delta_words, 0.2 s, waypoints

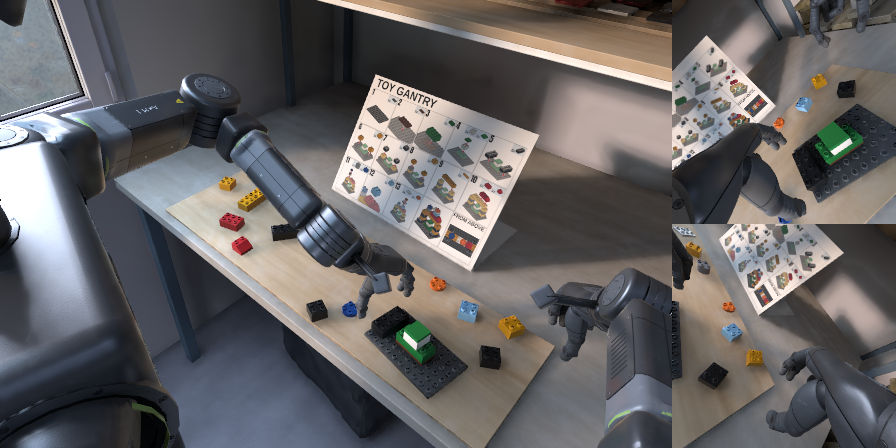R 362 615 473, 0 100 1, 19 -1 98, 53, tips 15 13 125, 24 81 126, 6 81 125, -10 40 67, -21 39 60. L 86 640 571, 1 100 1, -82 1 -57, 82, tips 15 2 124, 23 -95 126, 6 -95 125, -10 -42 59, -22 -40 54. Base. Camera 705, 0 63 78, 100 0 0

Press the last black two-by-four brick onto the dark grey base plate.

R right 0 tipaway 0 open 1t500500500i500500500m500500500l500500500 L left 33 up 4 away 41 cw 4 open 6t500503500i500498500m500497500r500501504l500501503 B500500500
